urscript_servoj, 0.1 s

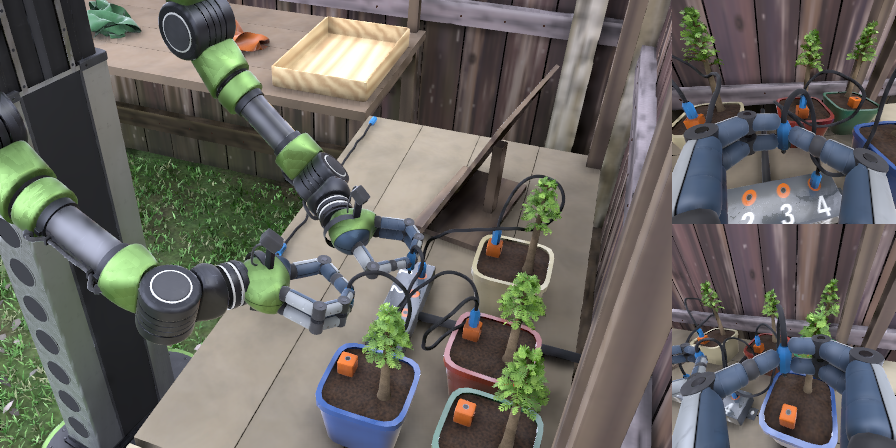R joints 2 -8 80 88 -67 -14, 548 -70 227, 89 44 -13, 45 -89 6, 8, tips 0 -12 128, 12 12 131, -12 12 131. L joints -6 -8 65 118 -41 -40, 552 120 151, 99 -2 -13, -3 -100 -7, 7, tips 0 12 127, 12 -12 130, -12 -12 130. Torso joints 836. Base. Camera 857 -637 831, -41 69 -60, 86 51 0
servoj([0.0343, -0.1389, 1.4022, 1.5412, -1.1738, -0.2363]) # right
rq_move(239) # right
set_thumb([0.000, -0.012, 0.128]) # right
set_index([0.012, 0.012, 0.131]) # right
set_middle([-0.012, 0.012, 0.131]) # right
servoj([-0.0987, -0.1389, 1.1387, 2.0612, -0.7213, -0.6977]) # left
rq_move(240) # left
set_thumb([0.000, 0.012, 0.127]) # left
set_index([0.012, -0.012, 0.130]) # left
set_middle([-0.012, -0.012, 0.130]) # left
set_torso([0.836])
set_base([0.000, 0.000, 0.0000])

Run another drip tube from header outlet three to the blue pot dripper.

servoj([0.0332, -0.1388, 1.4000, 1.5426, -1.1727, -0.2386]) # right
rq_move(255) # right
set_thumb([0.000, -0.005, 0.124]) # right
set_index([0.012, 0.005, 0.127]) # right
set_middle([-0.012, 0.005, 0.127]) # right
servoj([-0.1008, -0.1346, 1.1284, 2.0694, -0.7227, -0.7071]) # left
rq_move(255) # left
set_thumb([0.000, 0.002, 0.121]) # left
set_index([0.012, -0.003, 0.125]) # left
set_middle([-0.012, -0.003, 0.125]) # left
set_torso([0.824])
set_base([0.000, 0.000, -0.0001])
